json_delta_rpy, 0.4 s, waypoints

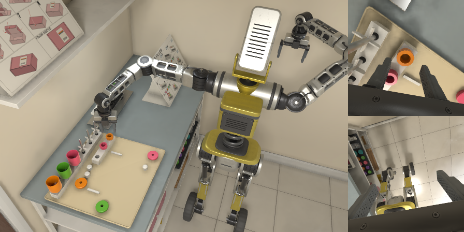R 366 -171 415, 0 0 -100, 0 -100 0, 110. L -188 636 104, 0 0 -100, 39 -92 0, 54. Base. Camera -1074 -34 1250, 68 23 -70, 34 -94 2

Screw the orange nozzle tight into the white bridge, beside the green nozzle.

{"right": {"position": {"x": 0.0, "y": 0.1, "z": 0.0}}, "left": {"position": {"x": 0.1, "y": 1.4, "z": -49.6}}}
